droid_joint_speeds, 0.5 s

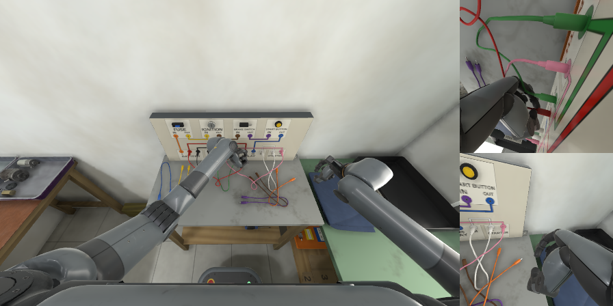R joints -19 61 -5 129 30 -61 79, 475 -351 168, 12 35 -93, 82 -56 -10, 11, tips 18 27 107, 26 65 109, 6 44 75, -13 40 67. L joints 35 1 -27 65 47 -63 171, 654 -88 81, 59 -76 -27, 49 7 87, 0, tips 13 -40 106, 25 -54 110, 6 -45 65, -14 -43 57. Torso joints 747. Base. Head 0 49. Camera 128 0 699, 66 0 -75, 0 -100 0

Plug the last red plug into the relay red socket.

[-0.01, 0.00, 0.01, 0.01, 0.00, 0.00, 0.00, 0.89, 0.000, 0.000, 0.000, 0.000, 0.000, 0.000, 0.000, 0.000, 0.000, 0.000, 0.000, 0.000, -0.02, 0.00, -0.01, 0.03, -0.01, -0.01, 0.01, 0.85, 0.000, 0.025, 0.003, 0.004, -0.033, 0.004, 0.000, -0.001, 0.020, 0.000, 0.004, 0.014, 0.000, 0.000, 0.000, 0.000, 0.00, 0.00]
